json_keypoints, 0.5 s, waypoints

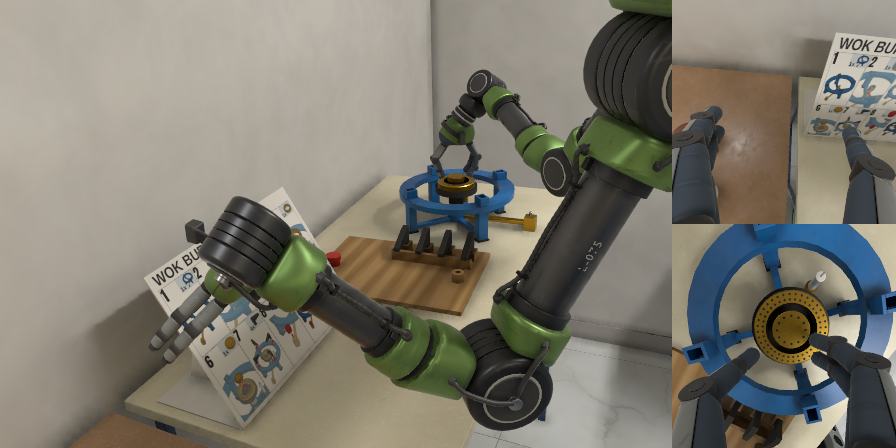R 559 -575 157, 11 -18 -98, -80 -60 2, 55, tips 0 -36 146, 12 35 147, -12 38 147. L 590 398 287, 67 0 -74, 0 -100 0, 126, tips 0 75 145, 12 -74 147, -12 -74 147. Base. Camera 73 916 719, 46 -79 -41, -88 -47 -8
{"right": {"points": [546.2, -554.3, 274.9, 589.6, -553.0, 156.8, 529.1, -597.9, 158.1], "thumb": [0.0, -35.8, 145.6], "index": [11.5, 35.5, 146.7], "middle": [-11.5, 37.8, 146.9]}, "left": {"points": [510.0, 398.0, 375.9, 590.4, 325.2, 286.6, 590.3, 471.3, 287.0], "thumb": [0.0, 75.2, 145.4], "index": [11.5, -74.1, 146.5], "middle": [-11.5, -74.1, 146.5]}, "base": [0.0, 0.0, 0.000]}

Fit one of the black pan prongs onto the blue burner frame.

{"right": {"points": [515.0, -323.3, 223.4, 548.3, -362.4, 108.8, 474.2, -366.0, 112.6], "thumb": [0.0, -35.9, 144.9], "index": [11.5, 34.5, 146.7], "middle": [-11.5, 35.9, 146.8]}, "left": {"points": [510.0, 399.9, 375.3, 590.4, 327.0, 286.1, 590.3, 473.1, 286.3]}, "base": [0.0, -0.1, 0.000]}
